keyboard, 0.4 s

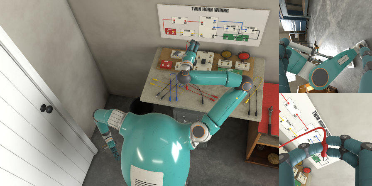R 121 1034 1005, 28 2 96, 46 -88 -12, 4, tips 0 -13 130, 12 9 132, -12 8 131. L -478 1885 702, 40 38 -83, -21 93 32, 126, tips 0 75 145, 12 -74 147, -12 -74 147. Base. Camera 2340, -13 82 56, 99 16 0

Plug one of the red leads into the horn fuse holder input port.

R> a28 f77 w67 k2 q5 x4 index 0 1 0
